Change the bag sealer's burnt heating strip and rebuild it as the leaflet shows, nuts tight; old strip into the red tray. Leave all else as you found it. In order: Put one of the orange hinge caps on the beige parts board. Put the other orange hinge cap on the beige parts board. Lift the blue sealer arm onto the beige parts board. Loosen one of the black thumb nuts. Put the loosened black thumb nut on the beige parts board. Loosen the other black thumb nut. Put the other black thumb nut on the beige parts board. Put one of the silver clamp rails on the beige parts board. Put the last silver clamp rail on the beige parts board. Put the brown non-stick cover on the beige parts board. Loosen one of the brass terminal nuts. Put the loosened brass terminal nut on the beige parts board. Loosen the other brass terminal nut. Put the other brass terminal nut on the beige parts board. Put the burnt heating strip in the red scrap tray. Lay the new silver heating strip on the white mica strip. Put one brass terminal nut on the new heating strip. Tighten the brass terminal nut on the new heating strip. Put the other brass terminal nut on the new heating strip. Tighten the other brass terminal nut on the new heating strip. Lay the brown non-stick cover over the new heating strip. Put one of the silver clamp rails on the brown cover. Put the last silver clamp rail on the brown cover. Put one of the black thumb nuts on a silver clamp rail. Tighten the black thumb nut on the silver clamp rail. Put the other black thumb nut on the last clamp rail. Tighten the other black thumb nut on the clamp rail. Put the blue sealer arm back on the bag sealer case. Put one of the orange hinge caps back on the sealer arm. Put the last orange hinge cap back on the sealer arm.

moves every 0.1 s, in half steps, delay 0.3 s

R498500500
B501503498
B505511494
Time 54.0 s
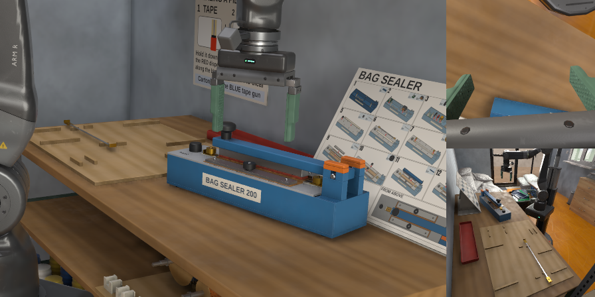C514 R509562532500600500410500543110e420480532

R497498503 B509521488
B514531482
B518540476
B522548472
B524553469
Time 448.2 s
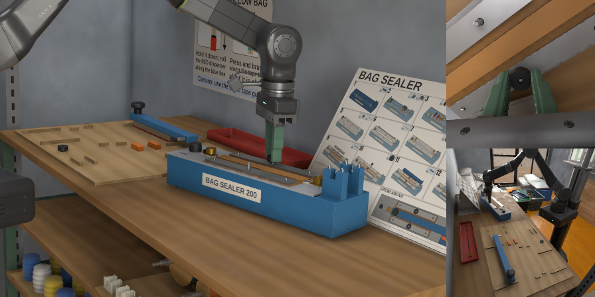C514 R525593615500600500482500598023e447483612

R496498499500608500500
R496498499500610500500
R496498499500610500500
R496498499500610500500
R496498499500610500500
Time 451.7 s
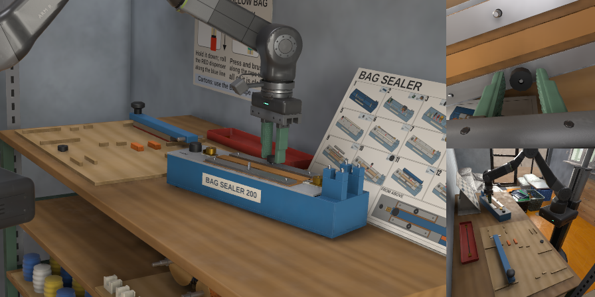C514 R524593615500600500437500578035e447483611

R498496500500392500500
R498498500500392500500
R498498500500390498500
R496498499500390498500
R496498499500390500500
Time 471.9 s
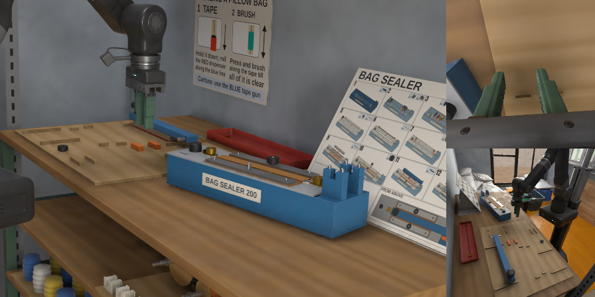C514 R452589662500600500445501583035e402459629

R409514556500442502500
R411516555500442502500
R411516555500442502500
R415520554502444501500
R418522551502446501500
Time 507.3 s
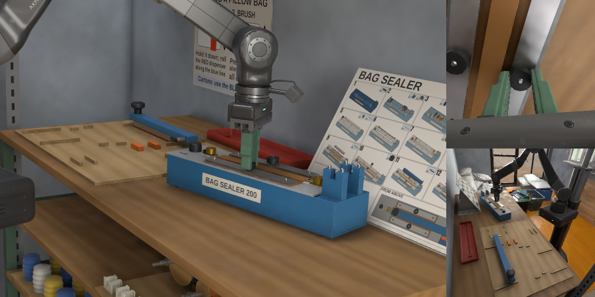C514 R512594602500600500454500411023e441475605

R495498497500600500500
R495498497500598500500
R495498497500598500500
R495498497500598500500
R495498497500600502500
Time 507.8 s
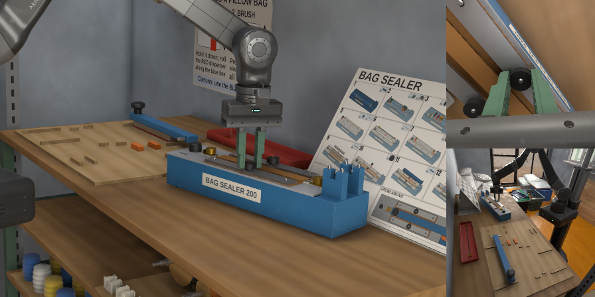C514 R512594602500600500401500484023e441475605

R495498497500600502500
R495498497500598502500
R495498497500598502500
R495498497500600502500
R495498497500600502500
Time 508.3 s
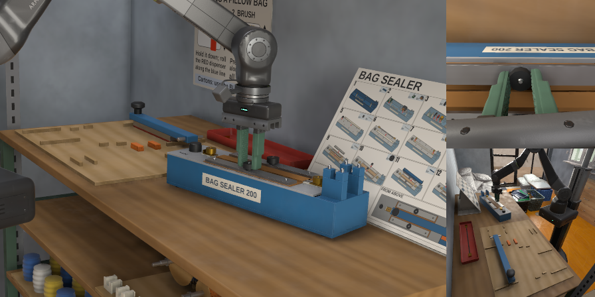C514 R512594602501600500428500570023e441475605

R495498497500594502500
R495498497500576500500
R495498497500558500500
R495498497502550500500
R495498497500548500500
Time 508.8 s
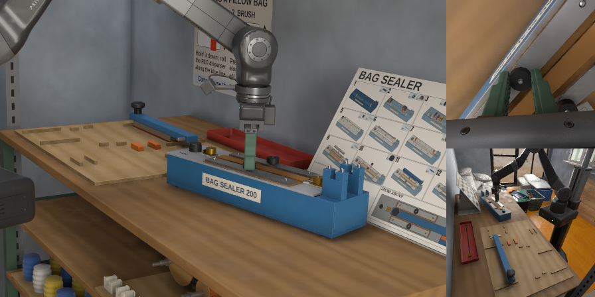C514 R512594602500600500512500599023e441475605

R495498497500546500500
R495498497500546500500
R495498497500548500500
R495498497500548500500
R495498497500548500500
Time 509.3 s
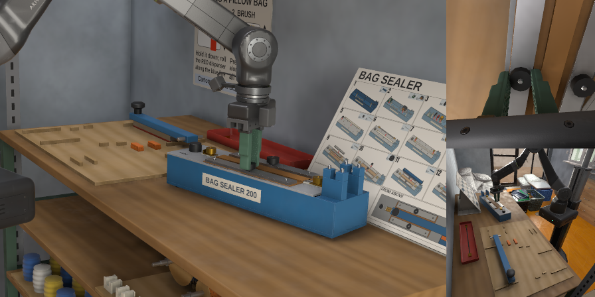C514 R512594602500600500557500582023e441475605

R495498497500546500500
R495498497500536500500
R495498497500524500500
R495498497500520500500
R498498500500500500500
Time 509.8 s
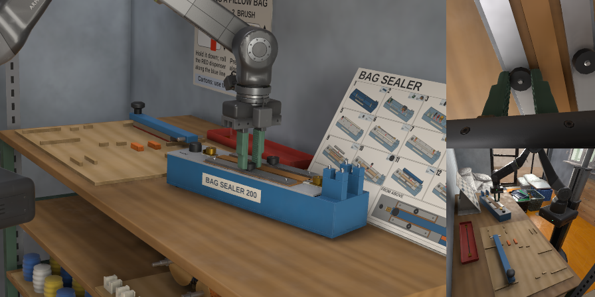C514 R512594602500600500585500552023e441475605

hold
hold
hold
hold
R498498499500498500512
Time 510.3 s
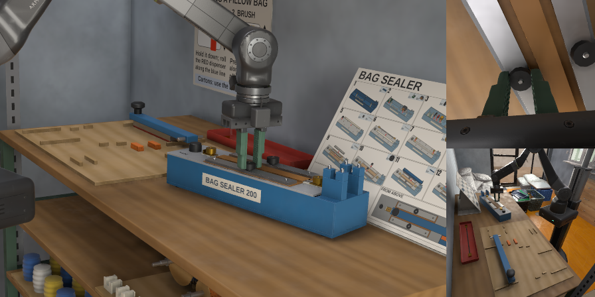C514 R512594602500600500590500544023e441475605

hold
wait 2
R496498501
R495486503
R494466508500496500500
R485458531500480500500
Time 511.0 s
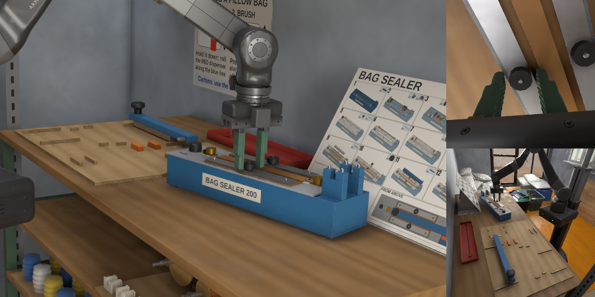C514 R512594602500600500589500545035e441475605

R471462565500460498511
R460472588500448500500
R458480595500444500500
R458486595500442500500
R458488595500442500500
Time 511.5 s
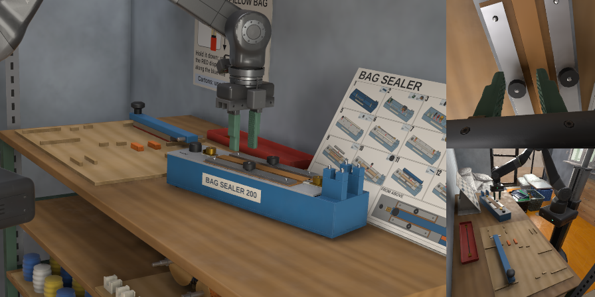C514 R508586612500600500578500563035e435471608

R458490597502442500500
R456492597502442500500
R456494597500442502500
R456494597500442502500
R458496597502442500500
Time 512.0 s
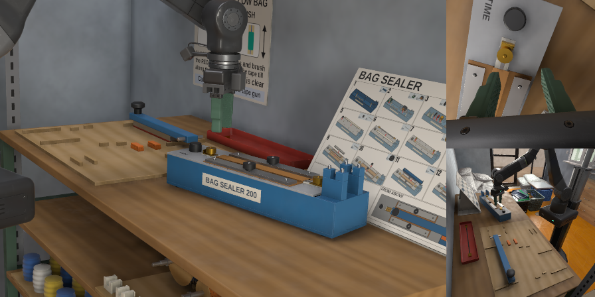C514 R497583639501600500532500595046e426467620

R458496597502442500500
R458496595500442500500
R458498595500442500500
R458498597502442500500
R458500597502442500500
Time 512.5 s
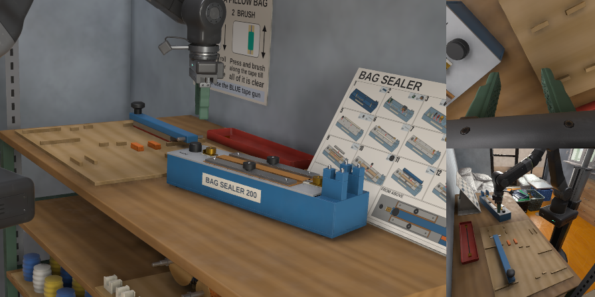C514 R485582667500600500476500597046e420468631

R458500595500442500500
R458500595500442502500
R458500597502442501500
R458502595502442500500
R458502595500442500500
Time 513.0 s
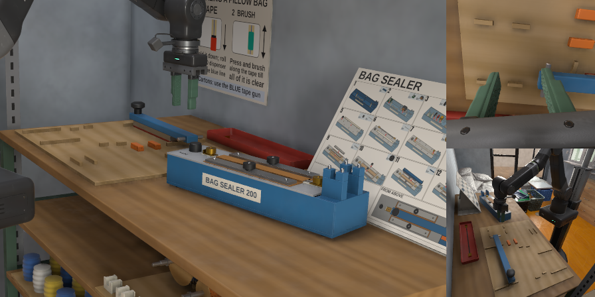C514 R474582694500600500427500568046e414472644

R458504595500442500500
R460504595502442500500
R460504595502442500500
R458506595502442500500
R458508595500442500500
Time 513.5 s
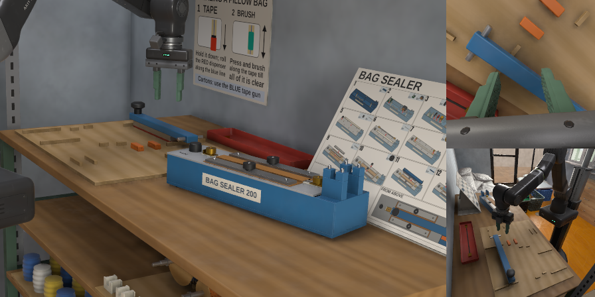C514 R463583721500600500402500518046e409480658

R461510592500444500500
R464514587502446500500
R470516569502456501500
R479518547500470502500
R489512523502484500500
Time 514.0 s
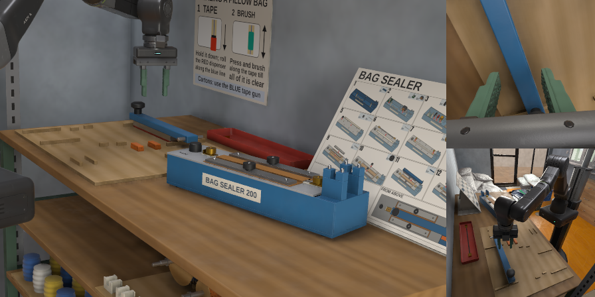C514 R452586748500600499407500463046e404494674

R496504507502494500500
hold
hold
hold
hold
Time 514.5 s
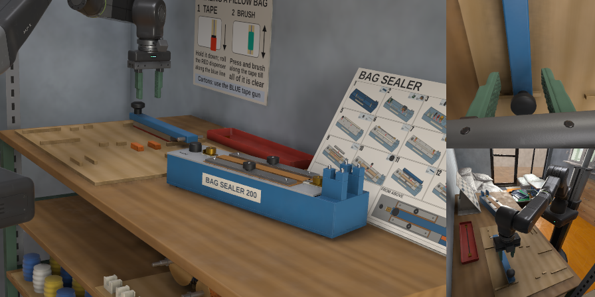C514 R448589758499600500416499445046e402505681

R501498496
R503498495
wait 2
R503498495
R510504483
R517510469500502498500
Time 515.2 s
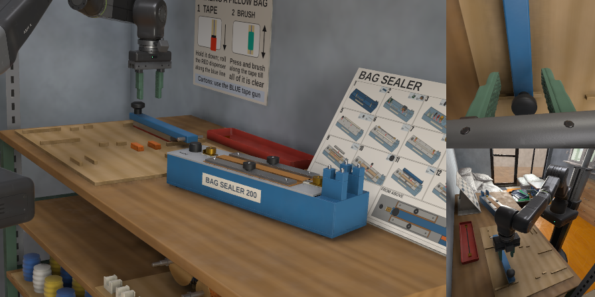C514 R448589758499600500416499445046e403505681

R526518456
R531528449
R528538454
R520544464
R511542479
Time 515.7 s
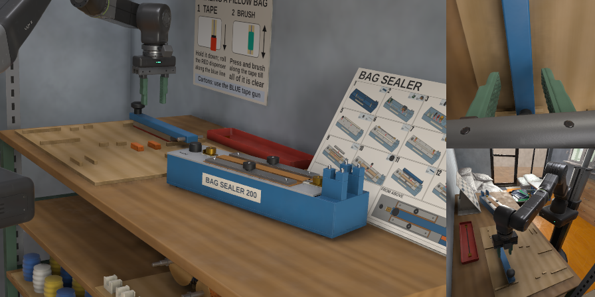C514 R453593751500600500416500446046e404502679

R504538491
R501530496
R500520498
R500508498
hold
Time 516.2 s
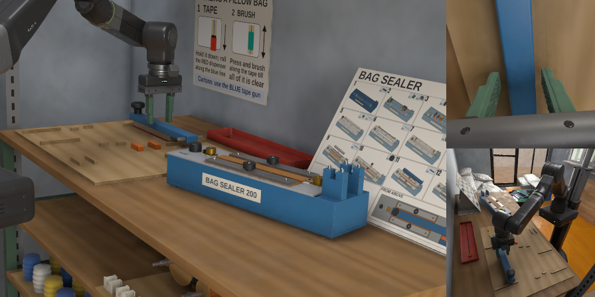C514 R457604744500600500416500446046e408502677

hold
R500498498502500500460
R500498498502500500460
R500498498500500500460
hold
R500498498500500500490
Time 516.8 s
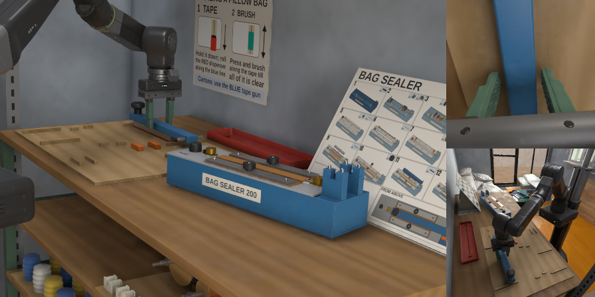C514 R457607744500600500416500446046e408504678

R500498498500500500490
R500498498500500500490
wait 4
R502480493
R506462484
R518450458502498500500
R532450430500496500500
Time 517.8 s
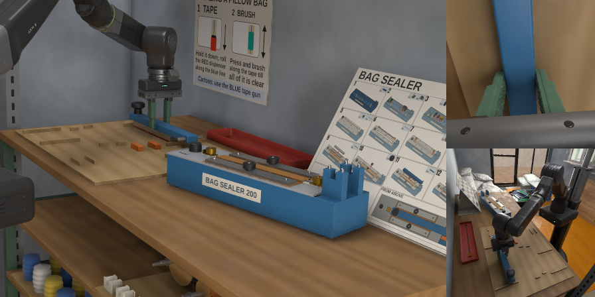C514 R457606744500600500416500446033e408504678

R541456416
R542464411500496500500
R543470407
R543472407500496500500
R543474407500496500500
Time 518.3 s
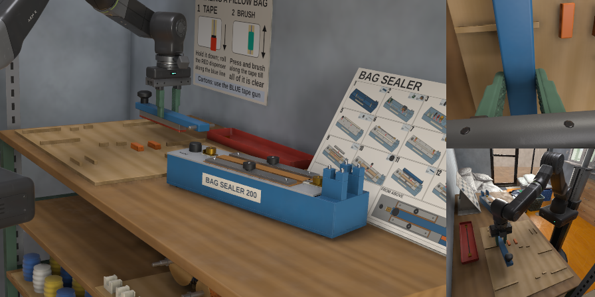C514 R464595728500600500417500444033e411492669

R543474407500496500500
R543476407498496500500
R543478407498496500500
R543480407500496500500
R543478407500496500500
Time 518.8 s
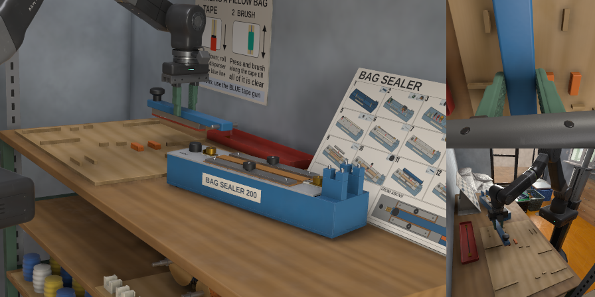C514 R476589703500600500420500440033e416480654

R543478409500496500500
R543482407500496500500
R543482407
R541482407500496500500
R541482407
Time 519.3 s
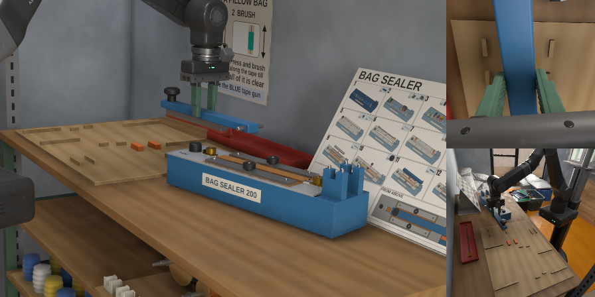C514 R489584677500600500422500437033e422474640

R543482407500496498500
R543484407500496498500
R543486407498496500500
R543486409498496500500
R541486409500496500500
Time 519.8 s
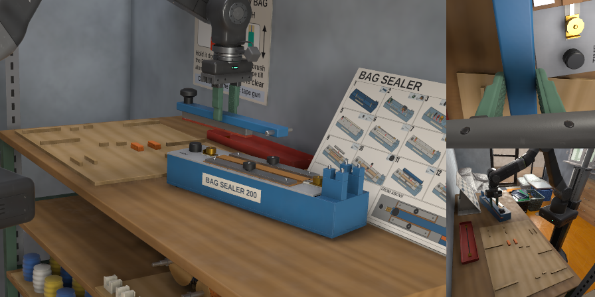C514 R501580651500600501425500434033e427471627

R541488407500496498500
R541488407500496498500
R541492407
R541494409500498500500
R535500419500496500500
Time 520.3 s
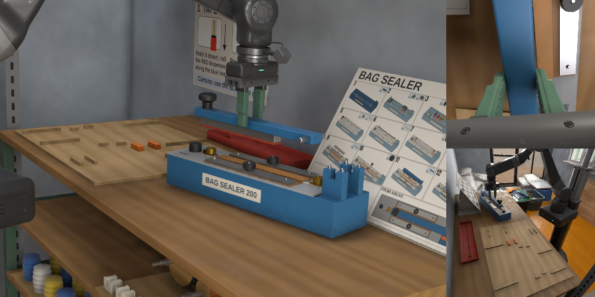C514 R514578625500600500428500430033e434472615

R527506435
R516512463
R503516487
R498508499
hold
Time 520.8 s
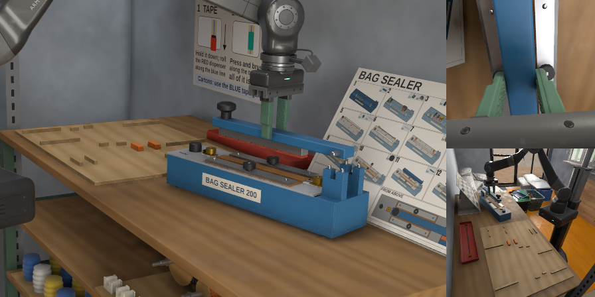C514 R524579604499600500430500429033e442476605

R496496499500498500500
hold
R498494500
hold
R497500503
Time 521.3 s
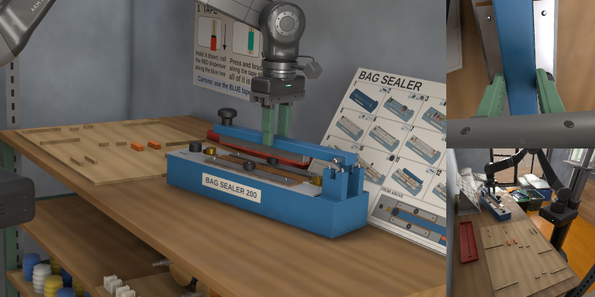C514 R524582603500600500430500428033e443477605

R495504503
R494504501
R496504499
R498506499
R498506500
